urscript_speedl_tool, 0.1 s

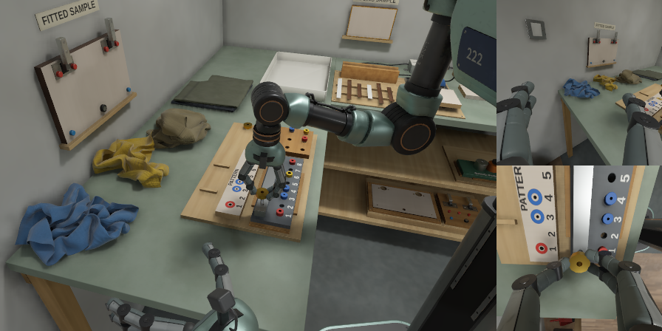R 50 540 619, 0 100 0, 99 0 -16, 22, tips 0 -22 145, 12 17 146, -12 19 147. L -98 406 276, -71 7 70, 70 5 71, 126, tips 0 75 145, 12 -74 147, -12 -74 147. Base. Camera 635, 2 60 80, 100 -3 0

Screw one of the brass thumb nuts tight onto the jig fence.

speedl(in_tool([0.003, 0.002, 0.022, 0.00, 0.00, 0.00]), a=5) # right
rq_move(240) # right
set_thumb([0.000, 0.000, 0.000]) # right
set_index([0.000, 0.000, 0.000]) # right
set_middle([0.000, 0.000, 0.000]) # right
speedl(in_tool([0.000, 0.000, 0.000, 0.00, 0.00, 0.00]), a=5) # left
rq_move(0) # left
set_thumb([0.000, 0.000, 0.000]) # left
set_index([0.000, 0.000, 0.000]) # left
set_middle([0.000, 0.000, 0.000]) # left
set_base([0.000, 0.000, 0.00])
